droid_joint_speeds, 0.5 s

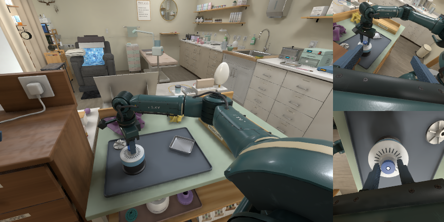R joints 77 43 -81 85 -99 90 -37, 524 -244 917, -1 0 -100, 98 -21 -1, 39. L joints 58 37 -32 106 -64 75 -30, 424 52 1173, -10 -93 -35, -99 7 10, 110. Torso joints 404. Base. Camera 97 -60 1356, 64 -57 -51, -66 -75 0

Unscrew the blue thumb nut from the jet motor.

[-0.07, -0.01, 0.11, -0.01, -0.06, 0.06, 2.07, 0.65, 0.00, 0.00, 0.00, 0.00, 0.00, 0.00, 0.00, 0.00, 0.000, 0.000, 0.000, 0.000]
